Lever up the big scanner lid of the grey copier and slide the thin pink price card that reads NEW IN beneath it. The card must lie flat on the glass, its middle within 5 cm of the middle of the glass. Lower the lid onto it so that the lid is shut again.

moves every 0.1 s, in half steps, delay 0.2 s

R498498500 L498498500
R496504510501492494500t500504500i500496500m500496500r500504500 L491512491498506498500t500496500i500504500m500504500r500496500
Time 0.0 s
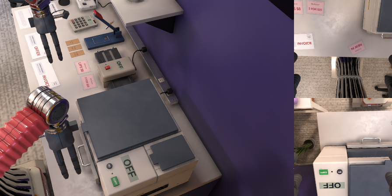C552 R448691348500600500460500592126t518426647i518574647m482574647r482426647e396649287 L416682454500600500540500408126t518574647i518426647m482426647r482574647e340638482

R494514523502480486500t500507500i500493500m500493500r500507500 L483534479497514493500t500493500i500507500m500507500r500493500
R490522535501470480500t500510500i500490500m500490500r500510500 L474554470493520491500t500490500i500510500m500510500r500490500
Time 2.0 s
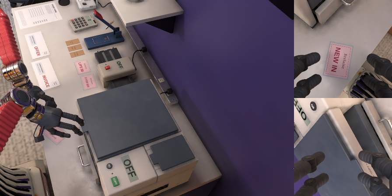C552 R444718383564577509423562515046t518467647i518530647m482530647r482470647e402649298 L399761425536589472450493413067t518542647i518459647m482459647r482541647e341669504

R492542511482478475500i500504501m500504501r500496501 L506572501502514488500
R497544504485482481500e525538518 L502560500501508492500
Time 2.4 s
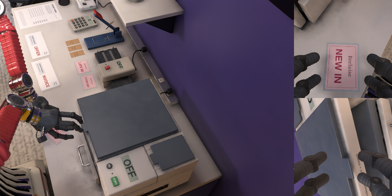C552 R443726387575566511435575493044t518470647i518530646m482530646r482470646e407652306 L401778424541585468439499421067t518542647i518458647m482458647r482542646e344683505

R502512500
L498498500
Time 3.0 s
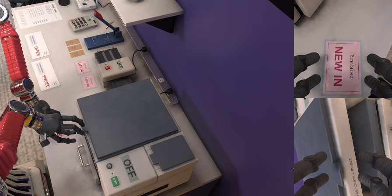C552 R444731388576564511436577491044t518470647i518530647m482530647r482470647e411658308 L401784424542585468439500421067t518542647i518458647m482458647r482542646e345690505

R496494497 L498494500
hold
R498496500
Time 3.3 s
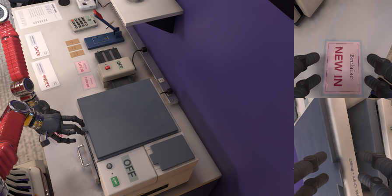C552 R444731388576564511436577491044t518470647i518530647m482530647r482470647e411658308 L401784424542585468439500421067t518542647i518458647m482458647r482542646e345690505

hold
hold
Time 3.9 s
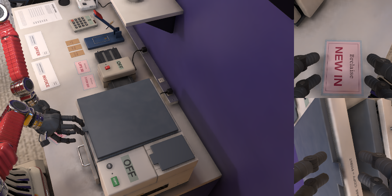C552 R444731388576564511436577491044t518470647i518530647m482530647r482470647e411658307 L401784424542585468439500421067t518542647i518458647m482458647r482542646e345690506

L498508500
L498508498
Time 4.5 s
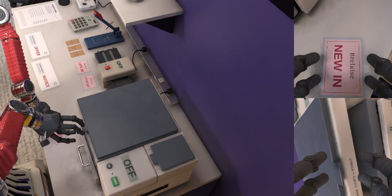C552 R444731388576564511436577491044t518470647i518530647m482530647r482470647e411658307 L401787424542585468439500421067t518542647i518458647m482458647r482542646e345693505

L500508500
L498510500
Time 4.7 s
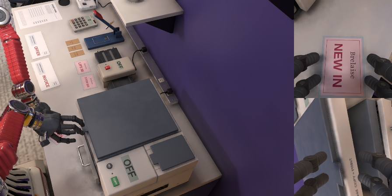C552 R444731388576564511436577491044t518470647i518530647m482530647r482470647e411658307 L401788424542585467439500421067t518542647i518458647m482458647r482542646e345695505

L498496500
hold
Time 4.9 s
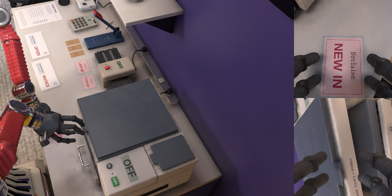C552 R444731388576564511436577491044t518470647i518530647m482530647r482470647e411658307 L401789424542585467439500421067t518542647i518458647m482458646r482542646e345695505

hold
hold
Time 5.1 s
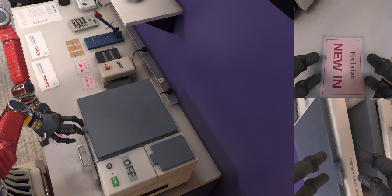C552 R444731388576564511436577491044t518470647i518530647m482530647r482470647e411658307 L401789424542585468439500421067t518542647i518458647m482458646r482542646e345695505

hold
hold
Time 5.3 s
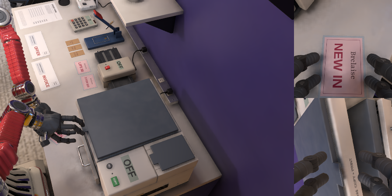C552 R444731388576564511436577491044t518470647i518530647m482530647r482470647e411658307 L401789424542585468439500421067t518542647i518458647m482458646r482542646e345695505

R515496508 L500500500t500496500i500504500m500504500r500496500
R529496519500498500500 L498502500t500493500i500507500m500507500r500493500
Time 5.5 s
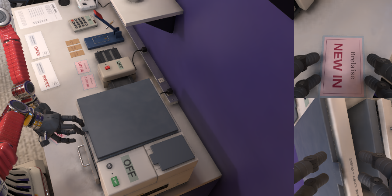C552 R444731388576564511436577491044t518470647i518530647m482530647r482470647e411658307 L401789424542585468439500421067t518542647i518458647m482458646r482542646e345695505

R535498520 L498502500t500490500i500510500m500510500r500490500
R532498515 Lt500489500i500511500m500512500r500488500
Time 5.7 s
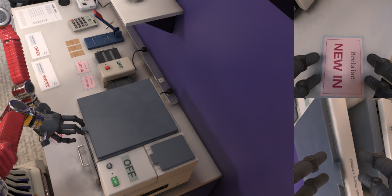C552 R445731388576564511436577491044t518470647i518530647m482530647r482470647e411658308 L401789424542585468439500421066t518541647i518459647m482458646r482542646e345695505

R521492509 Lt500495500i500505500m500511500r500489500
R509484506 Lt500495500i500505500m500505500r500495500
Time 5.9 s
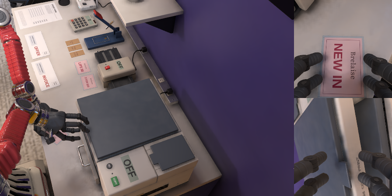C552 R449731391576564511436576490044t518470647i518530647m482530647r482470647e412659309 L401789424542585467439500421055t518535647i518464647m482462646r482538646e345695505

R506478503e494486499 Lt500498499i500503499m500504499r500496499
R506472503e492484499 Lt500495498i500508498m500509498r500491498
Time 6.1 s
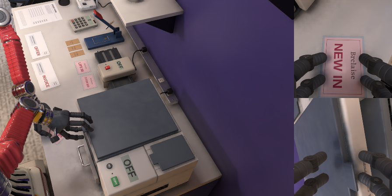C552 R452731392576565512436576490044t518470647i518530647m482530647r482470647e412660310 L401789424542585467439500421044t518529647i518470647m482465647r482535647e345695505

R506462503e491482494 L498494500t500492498i500512497m500515497r500485497
R504446503m500492499e487478490 L498484500
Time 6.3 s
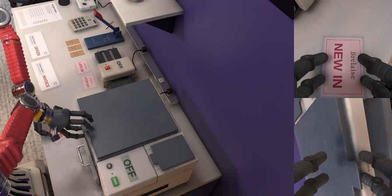C552 R452729392575565512436576490044t518470647i518530647m482533647r482470647e411658310 L401789424542585468439500421041t518528647i518471646m482465647r482535647e345695505

R502426502m500489498e482470487 L498472500
R506410503m500487498e478464486 L498464500
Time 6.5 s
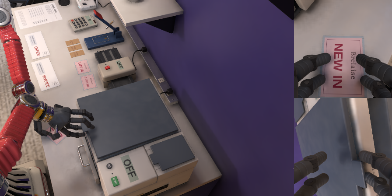C552 R453726392575565511436576490044t518470647i518530647m482539648r482470647e411657309 L401789424542585468439500421031t518524645i518477645m482465646r482535646e345695505

R513400506m500485498e476462488 L498454500t500501500i500499500r500486497
R517398509m500484498e477464494 L498444500t500507502i500490503m500509500r500491500
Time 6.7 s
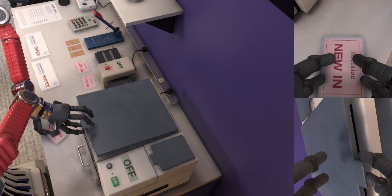C552 R453720392575565512436576490044t518470647i518530647m482539648r482470647e409654308 L401786424542585468439500421022t518520645i518482644m482465647r482535646e345693506

R522400512m500483497e480468499 L498434500m500511500r500489500
R526400512m500482497e483470505 L500428500m500512500r500488500
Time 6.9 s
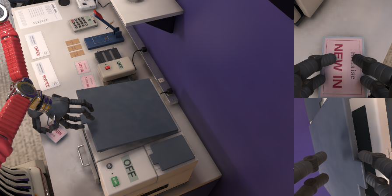C552 R455710393575565512436576490044t518470647i518530647m482538647r482470647e406650307 L401782424542585468439500421022t518520645i518483644m482465647r482535646e344690506

R532406515m500483497e488476510 L500428500m500513499r500486499
R536408518m500484497e489476517 L500428500i500499500m500515498r500485498
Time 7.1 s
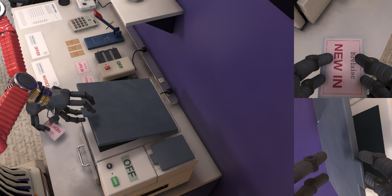C552 R457700394575565512436576490044t518470647i518530647m482536647r482470647e404647307 L401775424542585468439500421034t518525646i518476646m482466648r482535647e343684506

R540414518e492480523 L498436498m500516497r500484497
R546412519e494482527 L498444498m500517496r500483496
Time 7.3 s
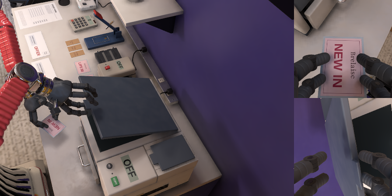C552 R460691395575565512436576490044t518470647i518530647m482532647r482470647e403644308 L401768424542585468439500421038t518527647i518473647m482466648r482534648e342678506

R547418522e497484534 L498460500m500519495r500481496
R551420522e498486540 L500472500m500520495r500480495
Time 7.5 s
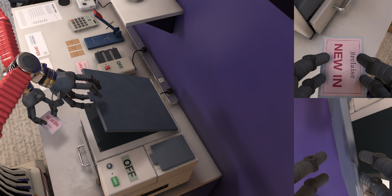C552 R464682397575565512436576490044t518470647i518530647m482529646r482470647e402642310 L401761424542585468439500421038t518527647i518473646m482466649r482534648e340672506

R555424525m500490498 L500484500m500521494r500479494
R555428525m500491498 Lm500522493r500477494
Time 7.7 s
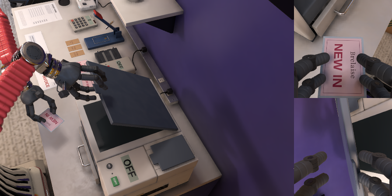C552 R469674399575565511436576490044t518470647i518530647m482528646r482470647e402640314 L401757424542585468439500421038t518527647i518473646m482466649r482534648e339669506

R551438524 L498496500m500524493r500476493
R547446522 Lm500525492r500475492
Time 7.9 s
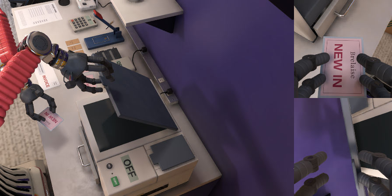C552 R475667402575565511436576490044t518470647i518530647m482528646r482470647e402639319 L401755424542585468439500421038t518527647i518473646m482466648r482534648e339667506

R536460516m500491498 Lm500526492r500474492
R524472512 Lm500528491r500473491
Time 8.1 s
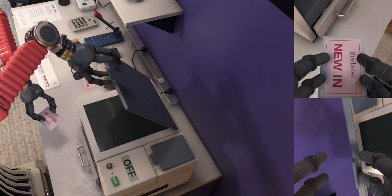C552 R481660405575565511436576490044t518470647i518530647m482529647r482470647e402639325 L401755424542585468439500421038t518527647i518473646m482466648r482534648e339667506

R511482506m500492498 Lm500529491r500471491
Lm500530490r500470490
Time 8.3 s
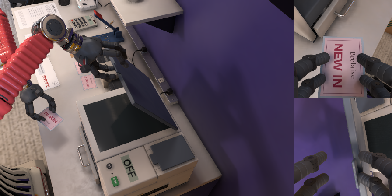C552 R485657407575565511436576490044t518470647i518530647m482529647r482470647e403639330 L401755424542585468439500421038t518527647i518473646m482466648r482534648e339667506

Lm500531489r500469489
Lm500532488r500468488
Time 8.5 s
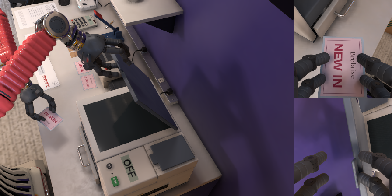C552 R487655407575565511436576490044t518470647i518530647m482529647r482470647e403639332 L401755424542585468439500421038t518527647i518473646m482466648r482534648e339667506

L498492500500498500500m500534488r500466488
Rm500492498 L500464500500494498500m500535487r500465487
